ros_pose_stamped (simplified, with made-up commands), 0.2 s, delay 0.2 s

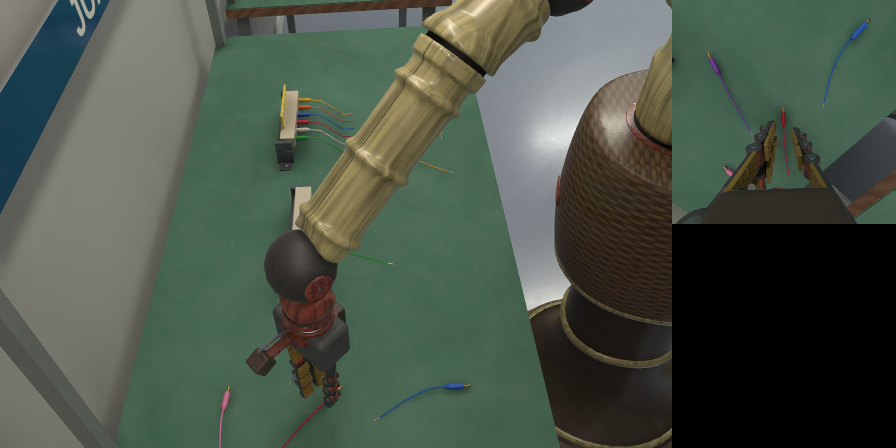R 525 528 52, 0 0 -100, -86 50 0, 24. Base. Camera 336 948 879, 22 -65 -73, -97 -25 -7
pose: {position: {x: 0.5248, y: 0.5278, z: 0.0522}, orientation: {x: -0.498, y: 0.867, z: 0.000, w: 0.001}}
gripper: {position: 0.0237}
base: {forward: 0.0000, left: 0.0000, turn_left: 0.000}

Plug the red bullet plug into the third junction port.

pose: {position: {x: 0.5245, y: 0.5267, z: 0.0400}, orientation: {x: -0.508, y: 0.861, z: -0.001, w: 0.000}}
base: {forward: 0.0000, left: -0.0001, turn_left: 0.000}
